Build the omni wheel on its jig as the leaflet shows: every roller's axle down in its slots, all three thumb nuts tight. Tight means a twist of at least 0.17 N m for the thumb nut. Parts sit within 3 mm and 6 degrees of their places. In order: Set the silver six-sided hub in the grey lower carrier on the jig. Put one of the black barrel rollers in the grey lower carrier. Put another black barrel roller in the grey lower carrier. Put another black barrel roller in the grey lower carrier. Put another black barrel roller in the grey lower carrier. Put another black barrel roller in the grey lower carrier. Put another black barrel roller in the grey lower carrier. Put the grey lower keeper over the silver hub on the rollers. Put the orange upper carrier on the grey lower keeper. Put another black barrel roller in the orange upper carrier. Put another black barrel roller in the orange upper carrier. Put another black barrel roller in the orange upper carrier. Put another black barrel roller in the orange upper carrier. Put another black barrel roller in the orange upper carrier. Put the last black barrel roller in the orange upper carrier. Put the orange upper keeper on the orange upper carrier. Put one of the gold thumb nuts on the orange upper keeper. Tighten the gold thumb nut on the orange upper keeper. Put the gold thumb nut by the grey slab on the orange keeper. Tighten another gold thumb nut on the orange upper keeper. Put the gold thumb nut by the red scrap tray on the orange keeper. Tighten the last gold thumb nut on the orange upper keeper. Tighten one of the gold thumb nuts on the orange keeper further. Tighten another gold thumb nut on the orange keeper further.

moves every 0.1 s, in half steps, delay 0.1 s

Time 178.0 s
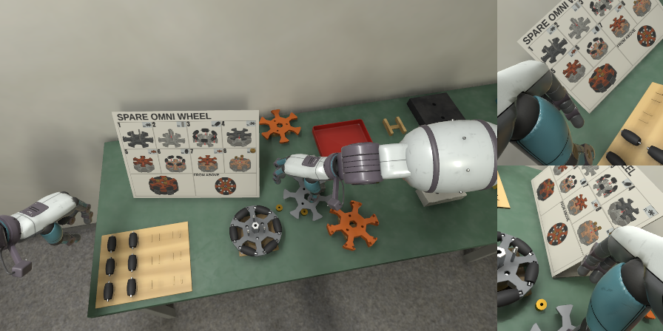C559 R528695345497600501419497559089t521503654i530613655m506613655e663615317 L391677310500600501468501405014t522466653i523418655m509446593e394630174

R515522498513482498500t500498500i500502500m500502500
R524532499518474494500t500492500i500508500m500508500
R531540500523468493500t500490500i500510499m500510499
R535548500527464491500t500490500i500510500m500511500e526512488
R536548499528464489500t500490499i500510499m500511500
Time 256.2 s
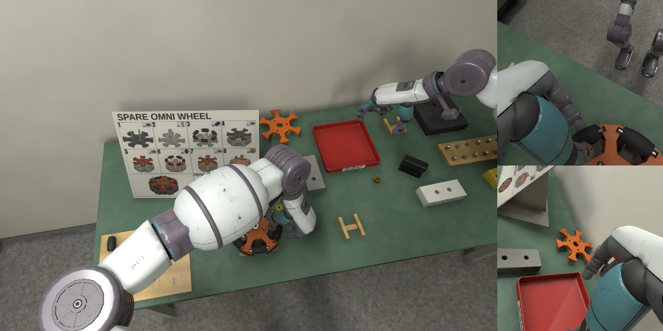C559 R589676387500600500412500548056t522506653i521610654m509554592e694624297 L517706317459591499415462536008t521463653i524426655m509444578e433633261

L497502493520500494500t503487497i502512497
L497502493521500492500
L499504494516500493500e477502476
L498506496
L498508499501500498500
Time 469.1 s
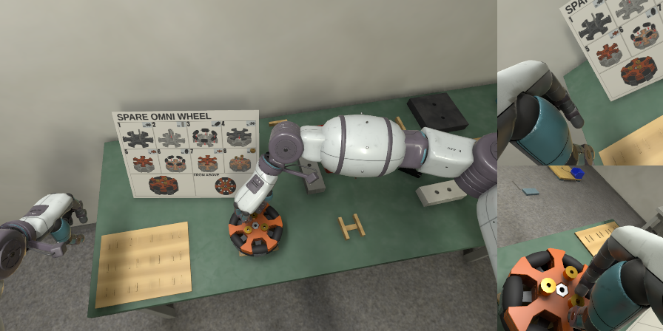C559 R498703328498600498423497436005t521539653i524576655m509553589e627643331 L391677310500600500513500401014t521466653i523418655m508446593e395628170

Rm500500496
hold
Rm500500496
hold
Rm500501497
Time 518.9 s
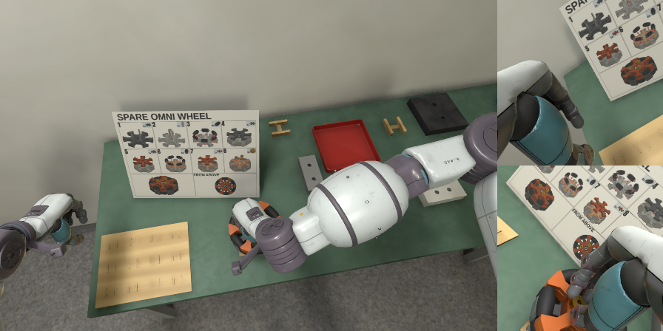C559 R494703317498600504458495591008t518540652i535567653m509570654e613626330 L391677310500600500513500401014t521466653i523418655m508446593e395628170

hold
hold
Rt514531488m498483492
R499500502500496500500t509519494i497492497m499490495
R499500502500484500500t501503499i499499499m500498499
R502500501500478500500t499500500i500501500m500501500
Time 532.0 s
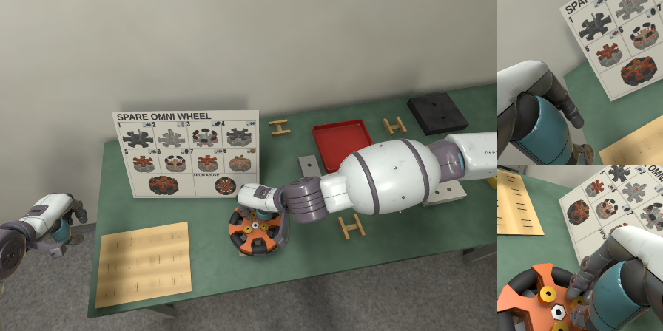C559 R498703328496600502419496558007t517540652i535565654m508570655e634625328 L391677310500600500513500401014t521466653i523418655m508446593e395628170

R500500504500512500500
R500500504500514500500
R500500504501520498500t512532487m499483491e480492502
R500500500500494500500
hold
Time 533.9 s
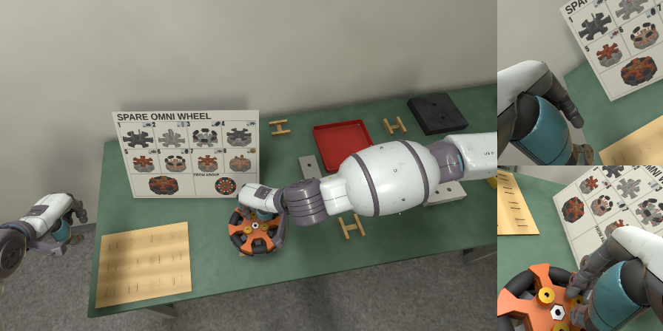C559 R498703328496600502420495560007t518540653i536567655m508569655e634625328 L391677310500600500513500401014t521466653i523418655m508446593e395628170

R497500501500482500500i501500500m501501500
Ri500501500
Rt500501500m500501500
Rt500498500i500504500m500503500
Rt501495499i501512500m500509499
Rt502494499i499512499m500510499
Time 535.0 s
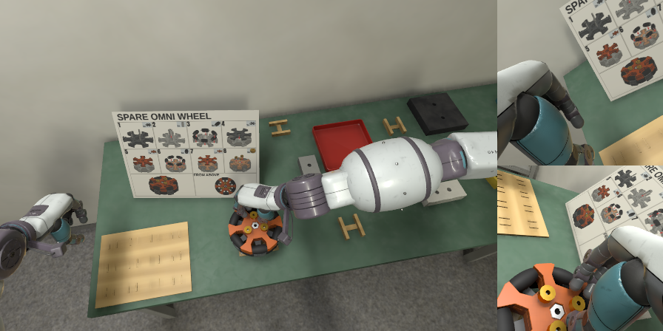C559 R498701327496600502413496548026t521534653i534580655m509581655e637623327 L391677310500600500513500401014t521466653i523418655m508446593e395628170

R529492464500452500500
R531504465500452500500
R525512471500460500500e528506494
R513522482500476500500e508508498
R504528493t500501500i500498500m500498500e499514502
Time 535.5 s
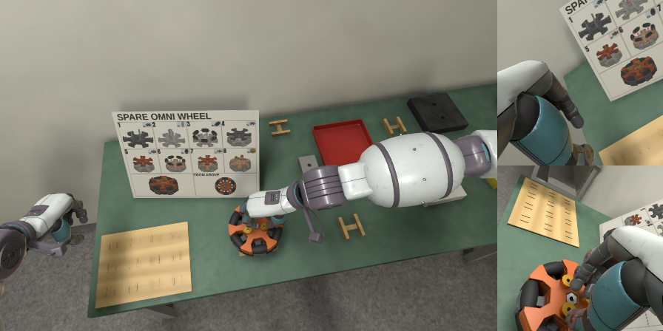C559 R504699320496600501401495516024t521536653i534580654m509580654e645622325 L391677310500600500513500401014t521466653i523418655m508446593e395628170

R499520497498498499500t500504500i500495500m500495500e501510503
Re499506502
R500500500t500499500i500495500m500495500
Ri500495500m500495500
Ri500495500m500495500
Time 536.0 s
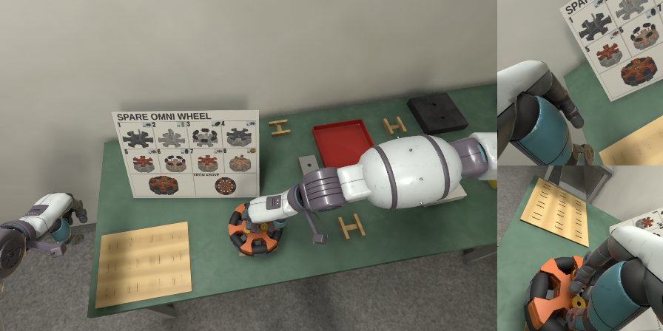C559 R505703319496600501401496512018t522536653i534575655m509575654e645624325 L391677310500600500513500401014t521466653i523418655m508446593e395628170

Ri500495500m499500500
Ri500495500
Ri500494500
Rt500504499i499499499m500497499
Rt500508499i499498498m500495499
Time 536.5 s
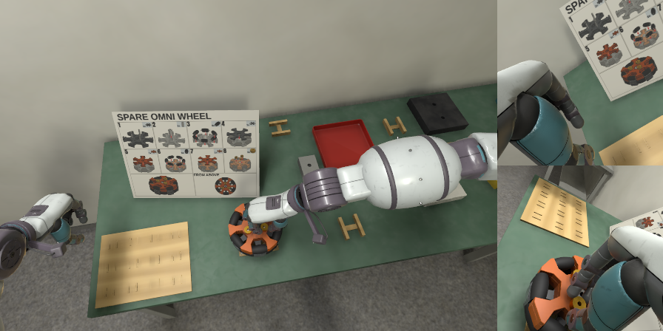C559 R505703319496600501401496512015t521535653i534569656m508573655e645624326 L391677310500600500513500401014t521466653i523418655m508446593e395628170

Rt500506499
Ri499497499m500497499
Rt500506499
Rt500507498i499496499m500496498
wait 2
Rt501509498i499495498m500495498
R500500500500502500500t501516495i498492496m499491496
R499500502500512500500t502521494i498490496m499489495
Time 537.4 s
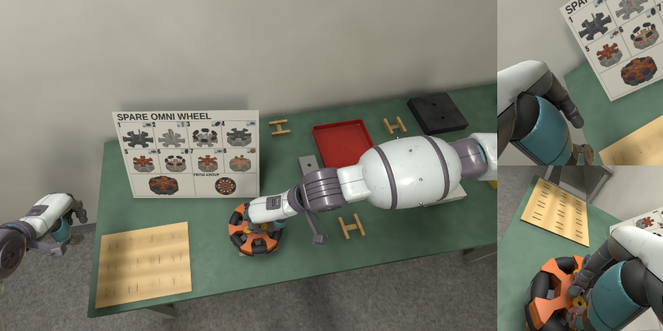C559 R505703319496600501401496512012t522538653i534568654m509572654e645624326 L391677310500600500513500401014t521466653i523418655m508446593e395628170

R501500503500524500500t502521493e496494500
R501500503500532500500t502522493i498490496m499489495
R499500502500534500500
R499498502500534500500t503524492i497488495m500488494
R499498502500532500500t504527491i497487496m500487494
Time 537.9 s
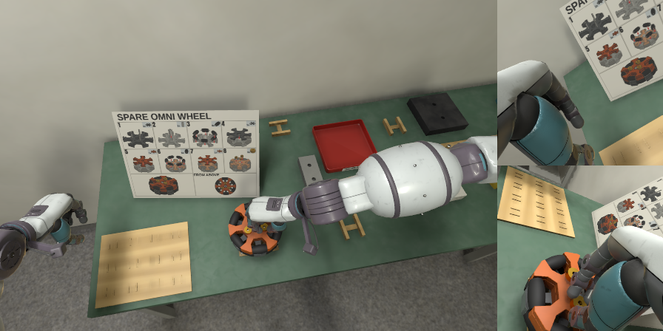C559 R505703319496600501407496536009t520539652i534567654m508570654e644624326 L391677310500600500513500401014t521466653i523418655m508446593e395628170

R499498502502532501500t506530489i496486495m499485493e483498504
R499498502502534501500t506524492i497490496m499488494
R498500503500534500500
R501502503501532498500t508527491i497490496m499486493
R501500503501534498500t510531489i497489495m498484492
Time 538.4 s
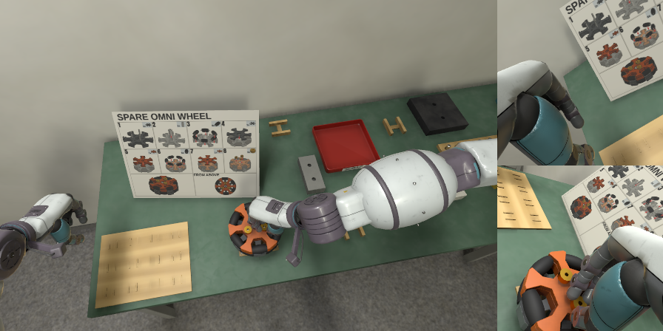C559 R505703319496600502422495562008t517539652i534565654m509571654e640626327 L391677309500600500513500401014t521466653i523418655m508446593e395628170

R500500504501532498500
R500500504500520500500t511530489
hold
hold
R500500500500500500500
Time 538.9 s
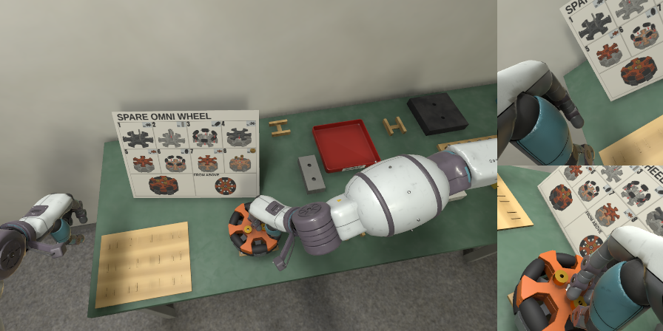C559 R505703319496600503434495575007t516540652i534565653m507570654e635627328 L391677310500600500513500401014t521466653i523418655m508446593e395628170

Rt513530488
hold
R501500503
Rt511526491i497490496m500486493
R501500503501490498500t505511497i498496498m500494497
R500500504501478498500t499500500i499500500m500500501
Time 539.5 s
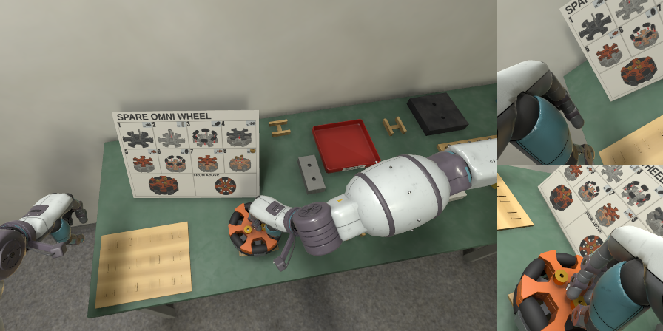C559 R505703319496600503433495574007t517540652i535565654m507570654e635627328 L391677310500600500513500401014t521466653i523418655m508446593e395628170

R500500504501480498500t500499500i500501500m500501500
hold
Rt500501499i500500499m500502499
Rt500500499i500502499m500503500
Rt501497500i500508500m500507501
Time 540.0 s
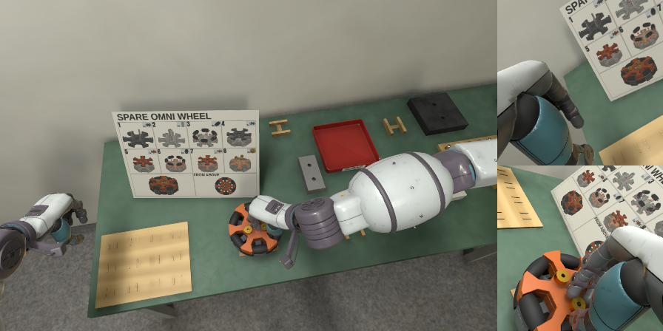C559 R505703319497600504426495567013t516536652i535567654m507572654e638627328 L391677310500600500513500401014t521466653i523418655m508446593e395628170

Rt503496500i500514500m501507500
Rt504496501i499511501
R503482499t503499501i499505501m501503500
R506460499t502499501i499503501m501505501e511470493 Le500498500
R527440505498500499500t501497500i500505500m501507500e536458484
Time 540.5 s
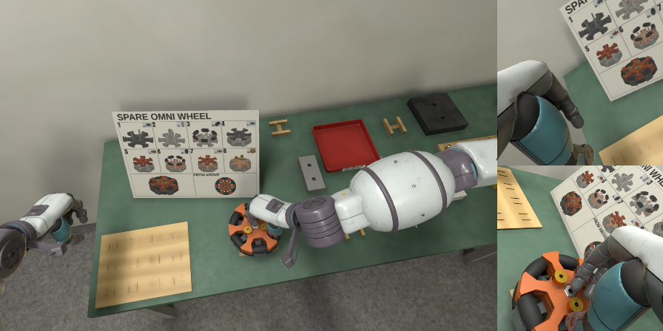C559 R506699320497600503425495567028t521532653i534581655m508581655e639624327 L391677310500600500513500401014t521466653i523418655m508446593e395628170

R556430511t501493500i500508500m501509500e568460474
R590442518498500499500t500490500i500510500m500510500e600480463
R612464525t500489500i500511500m500510500e621494453
R622482526t500491500i500509500m500509500e632508443
R624484527498500499500t500496500m500505500e630518435
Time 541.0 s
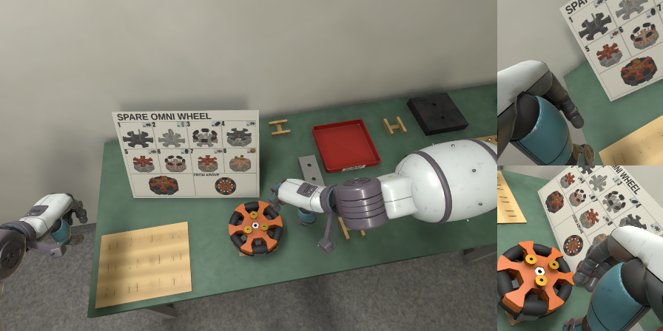C559 R529687325497600503426496567057t521519653i534596654m509596654e666620316 L391677310500600500513500401014t521466653i523418655m508446593e395628170

R622484526498500496500e626524430
R623484525e617524422
R625484526e612528414
R625486526e606532408
R624484527497500498500e595536408
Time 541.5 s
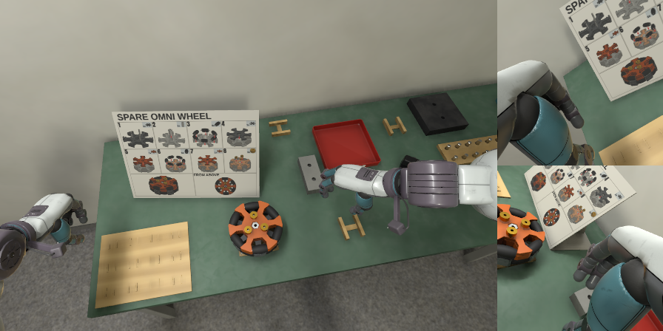C559 R559683331498600502425497566060t521518653i534598654m509598655e692626300 L391677310500600500513500401014t521466653i523418655m508446593e395628170

R624486527e583540408
R622484526498500496500e572538410
R622484526e564538412
R616486525
R606488523
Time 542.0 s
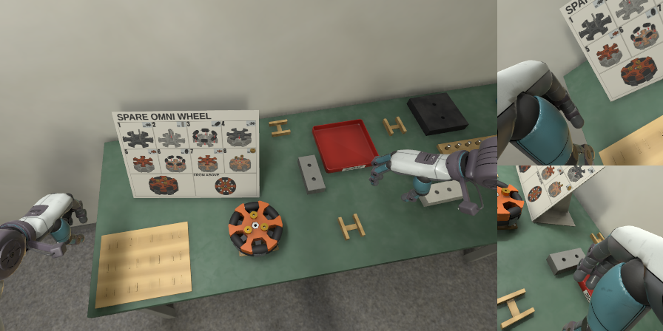C559 R591679337499600500425499566060t521518653i534598654m509598655e714636274 L391677310500600500513500401014t521466653i523418655m508446593e395628170

R582492520
R555494513
R528496508499502497500
hold
R500500500499500497500
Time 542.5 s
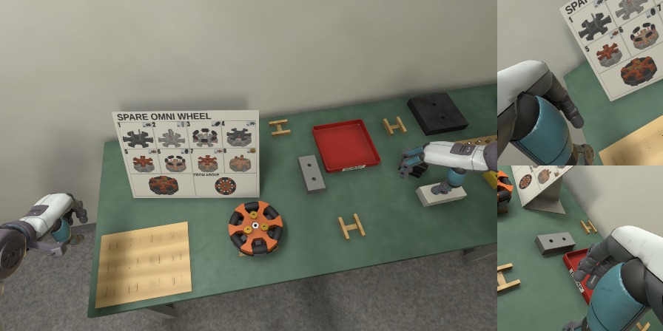C559 R607677341499600500425500567060t521518653i534598654m509598655e721642261 L391677310500600500513500401014t521466653i523418655m508446593e395628170

hold
hold
hold
hold
hold
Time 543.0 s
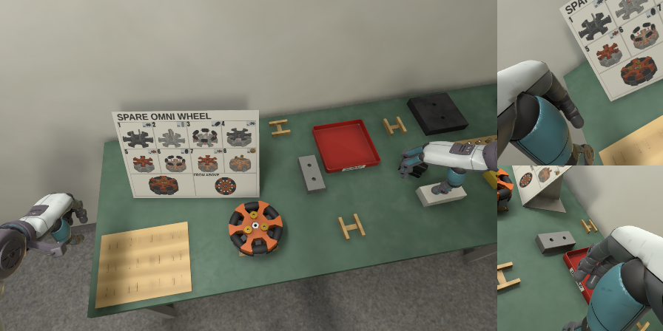C559 R607677341500600500425500566060t521518653i534598654m509598655e721642262 L391677310500600500513500401014t521466653i523418655m508446593e395628170

hold
hold
hold
hold
hold
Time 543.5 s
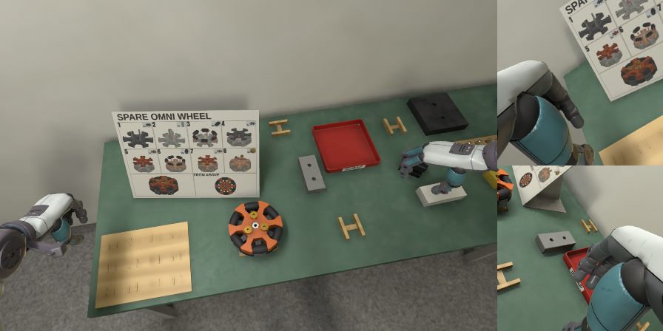C559 R607677341500600500425500567060t521518653i534598654m509598655e721642262 L391677310500600500513500401014t521466653i523418655m508446593e395628170

done
